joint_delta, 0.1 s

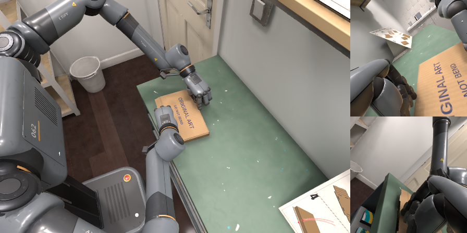R joints 58 61 -92 119 24 0 31, 445 46 36, 16 44 -89, 10 89 45, 0, tips 24 44 81, 23 47 124, 6 44 75, -13 40 67. L joints 90 53 -124 89 34 26 52, 604 43 40, 9 -30 -95, -26 91 -32, 0, tips 23 -43 81, 23 -47 124, 6 -44 75, -13 -40 67. Torso joints 654. Base. Camera 368 -411 756, 14 53 -84, 93 -36 -6

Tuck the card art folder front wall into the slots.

R483492510489488497487500t500501500i500499500m500500500r500500500 L494493499491501500498500t500499500i500500499m500500500r500500501 B500500500
